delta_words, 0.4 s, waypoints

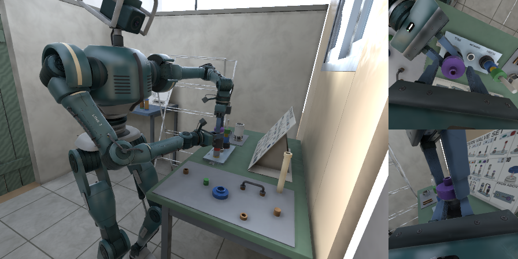R 146 325 931, 79 3 61, 61 0 -79, 25. L 144 292 930, -1 100 -1, 31 1 95, 62. Base. Camera 458, 2 31 95, 100 -7 0

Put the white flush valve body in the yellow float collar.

R right 1 down 3 near 1 tipaway 0 open 31 L up 37 tipaway 0 B500500500
